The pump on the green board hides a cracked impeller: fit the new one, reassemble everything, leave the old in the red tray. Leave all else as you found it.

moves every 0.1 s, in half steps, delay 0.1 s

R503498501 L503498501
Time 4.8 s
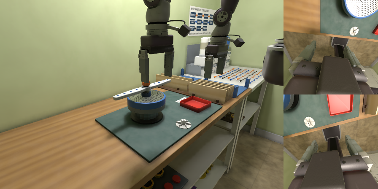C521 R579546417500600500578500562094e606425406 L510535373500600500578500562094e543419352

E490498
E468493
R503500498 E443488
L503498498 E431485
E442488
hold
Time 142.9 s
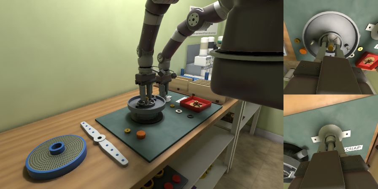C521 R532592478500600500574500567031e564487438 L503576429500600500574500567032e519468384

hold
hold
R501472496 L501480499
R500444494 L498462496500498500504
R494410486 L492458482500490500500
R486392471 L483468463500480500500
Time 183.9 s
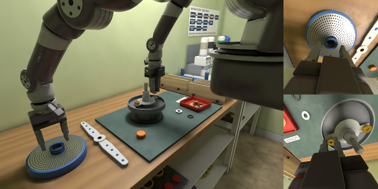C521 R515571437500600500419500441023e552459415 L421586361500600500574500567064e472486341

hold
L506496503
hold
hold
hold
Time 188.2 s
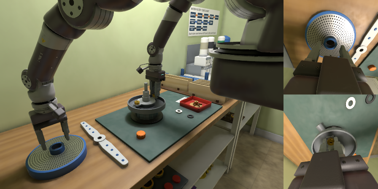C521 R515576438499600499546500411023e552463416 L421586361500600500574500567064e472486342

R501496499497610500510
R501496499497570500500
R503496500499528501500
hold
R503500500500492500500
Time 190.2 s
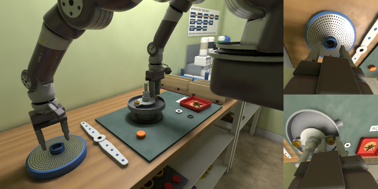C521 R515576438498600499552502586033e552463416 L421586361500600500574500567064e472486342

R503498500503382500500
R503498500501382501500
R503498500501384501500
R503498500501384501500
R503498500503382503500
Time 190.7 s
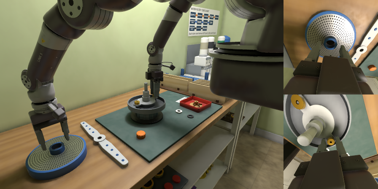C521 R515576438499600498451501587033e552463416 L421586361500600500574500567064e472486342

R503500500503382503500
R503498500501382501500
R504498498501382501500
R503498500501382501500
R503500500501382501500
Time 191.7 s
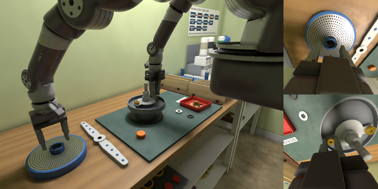C521 R515576438499600498419498441025e552463416 L421586361500600500574500567064e472486342

hold
R503498500500546500500
R503498500499594501500
R503498500497616500500
R503498500497618500500
R503498500497618500500
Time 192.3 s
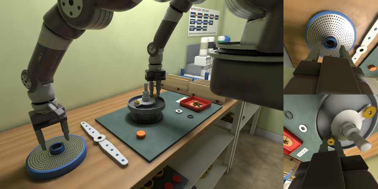C521 R515576438498600498400498500025e552463416 L421586361500600500574500567064e472486342

R503498500496618499500
R503498500496618499500
R503498500497618497500
R503498500497618497500
R503498500496618499500
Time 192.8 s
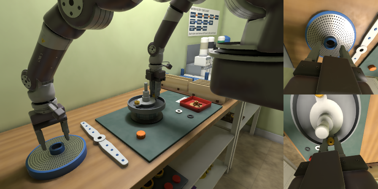C521 R515576438498600499450500587025e552463416 L421586361500600500574500567064e472486342

R503498500496620499500
R503498500496620499500
R503498500494618500500
R503498500494618500500
R503498500494618500500
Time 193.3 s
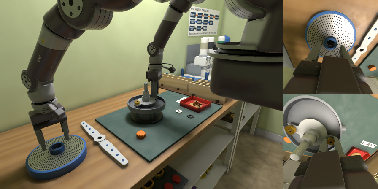C521 R515576438498600498552502585025e552463417 L421586361500600500574500567064e472486342

R503498500496618499500
R503498500497618500500
R503498500497618500500
R503498500496618499500
R503498500496618499500
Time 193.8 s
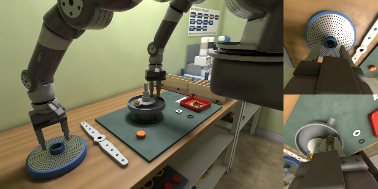C521 R515576438497600498600503497025e552463417 L421586361500600500574500567064e472486342

R503498500497618497500
R503498500497618497500
R503498500497618497500
R503498500496618499500
R503498500496616499500
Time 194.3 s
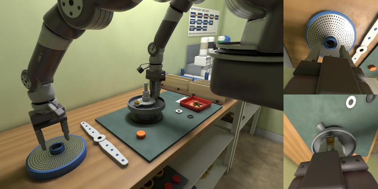C521 R515576438497600498546500411024e552463417 L421586361500600500574500567064e472486342

R503498500496610499510
R503498500497572497508
R503498500499520499500
R501498499500458500500
R504498498501410501500
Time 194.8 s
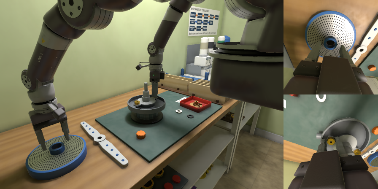C521 R515576438497600498490498401032e552463417 L421586361500600500574500567064e472486342

R504498498503386503500
R504498498503382503500
R503498500503382503500
R503498500503382503500
R503498500503382503500
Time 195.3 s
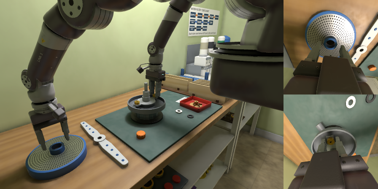C521 R515576438497600498578501438032e552463417 L421586361500600500574500567064e472486342

R503498500503382503500
R503500500503382503500
R503500500503382503500
R503498500503382503500
R503498500503382503500
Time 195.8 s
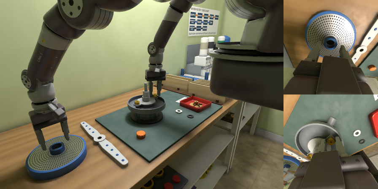C521 R515576438497600498592504538032e553463417 L421586361500600500574500567064e472486342

R503498500503382503500
R503498500504382501500
R503498500504382501500
R504498498503382503500
R504498498503382503500
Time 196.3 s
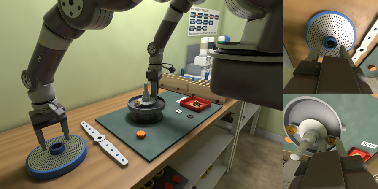C521 R515576438497600498512503599032e553463417 L421586361500600500574500567064e472486342

R503498500503382503500
R503498500503382503500
R504500501503382503500
R503498500503382503500
R503498500503382503500
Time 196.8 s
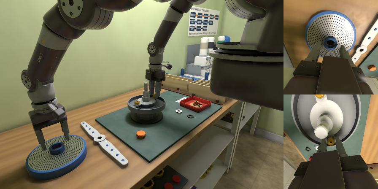C521 R515576438497600497419500559032e553463417 L421586361500600500574500567064e472486342

R503498500504384504500
R503498500504382504500
R503498500503382503500
R503498500503390503483
R503498500503430503500
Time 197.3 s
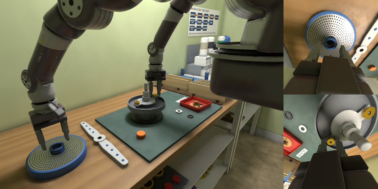C521 R515576438498600497409497459032e553464416 L421586361500600500574500567064e472486342

R503498500501472501500
hold
hold
hold
R503498500499548499500
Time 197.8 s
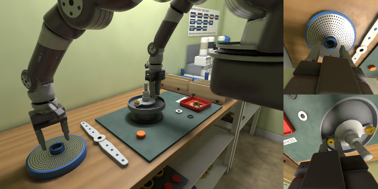C521 R515576438497600498419496441025e553464416 L421586361500600500574500567064e472486342

R503498500499594499500
R503498500497616497500
R503498500496616499500
R503498500496618499500
R503498500497618497500
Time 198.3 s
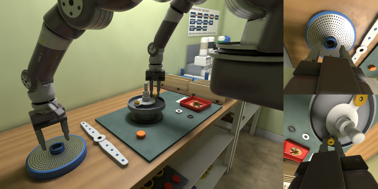C521 R515576438497600497405498531024e553463417 L421586361500600500574500567064e472486342

R503498500497618497500
R503498500497618497500
R503498500497618497500
R503498500496618499500
R503498500496618499500
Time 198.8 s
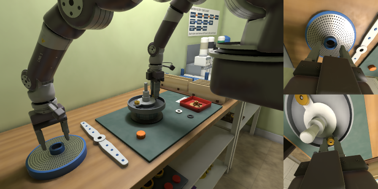C521 R515576438497600498480501598023e553463416 L421586361500600500574500567064e472486342

R503498500494618497490
R503498500494620497500
R503498500496618499500
R503498500496618499500
R503498500496618499500
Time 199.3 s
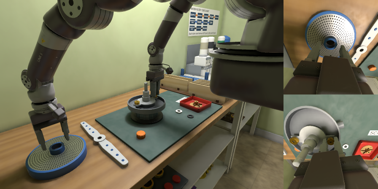C521 R515576438498600498576503565023e553463416 L421586361500600500574500567064e472486342

R503498500496618499500
R503498500496618499500
R503498500496618499500
R503498500496618499500
R503498500496618499500
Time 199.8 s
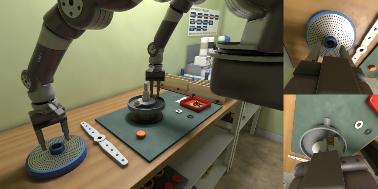C521 R515576438497600498594502466023e553463417 L421586361500600500574500567064e472486342

R503498500497618497500
R503498500497618497500
R503498500497618497500
R503498500496618499500
R503498500496612499510
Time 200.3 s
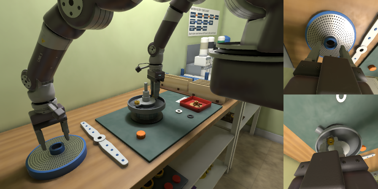C521 R515576438497600498516499401023e552463417 L421586361500600500574500567064e472486342

R503498500496572499500
hold
hold
R503498500500492500500
R504498498501452501500
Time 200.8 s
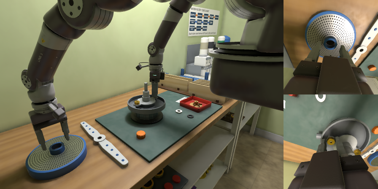C521 R515576438497600498486497401033e552463417 L421586361500600500574500567064e472486342

R504498498503408503500
R503498500503386503500
R503498500503382503500
R503500500503380503500
R503498500503380503500
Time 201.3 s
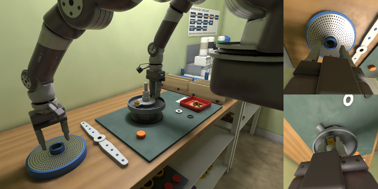C521 R515576438497600498572500431033e553463417 L421586361500600500574500567064e472486342

R503498500503380503500
R503498500503382503500
R503498500503380503500
R503498500503380503500
R503498500503380503500
